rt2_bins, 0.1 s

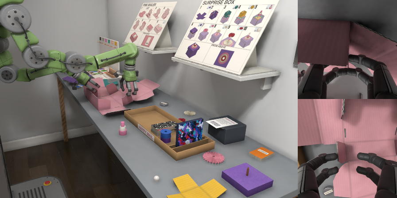R 609 -146 79, 0 18 -98, 4 98 18, 42, tips 18 -29 131, 18 30 131, -18 29 130, -18 -29 131. L 507 87 55, 73 -8 -67, 5 100 -7, 0, tips 18 7 129, 18 -7 130, -18 -5 129, -18 5 130. Base. Camera -4 -1423 533, 48 81 -33, 86 -50 1

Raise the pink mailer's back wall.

0 128 130 117 128 128 128 170 128 128 128 128 128 128 128 128 128 128 128 128 128 128 128 128 128 128 254 128 128 128 128 128 128 128 128 128 128 128 128 128 128 128
